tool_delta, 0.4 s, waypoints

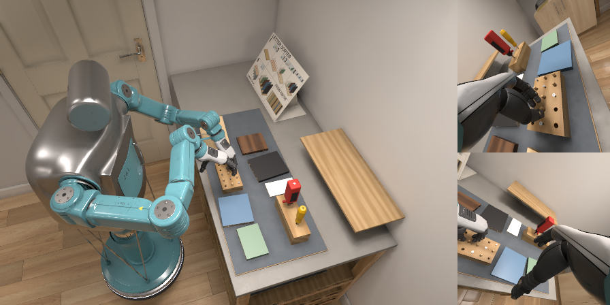R -41 962 697, 0 100 0, 100 0 -4, 96, tips 15 -12 123, 21 106 124, 4 106 125. L -9 1140 860, 0 100 0, -77 0 64, 15, tips 15 -32 125, 23 -62 125, 6 -62 125. Base. Camera 1219, 0 78 63, 100 0 0

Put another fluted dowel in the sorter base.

R500500500 L500501517501500500499t500499500i500500500m500500500
